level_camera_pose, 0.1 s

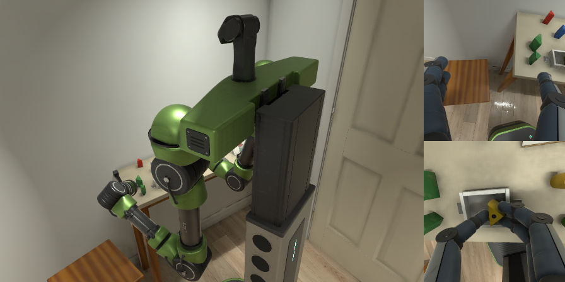R -267 919 1217, -22 97 9, 81 13 57, 11, tips 0 -15 146, 12 13 146, -12 12 146. L -409 804 937, -47 65 60, 78 0 62, 126, tips 0 75 145, 12 -74 147, -12 -74 147. Base. Camera 1791, -2 51 86, 100 3 0
R433730554478597509581513557011t500500500i500500500m500500500 L398701484453565560578500562126t500500500i500500500m500500500 B500500500

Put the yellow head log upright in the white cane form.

R433730554478597509581513557016t500497500i500504500m500504500
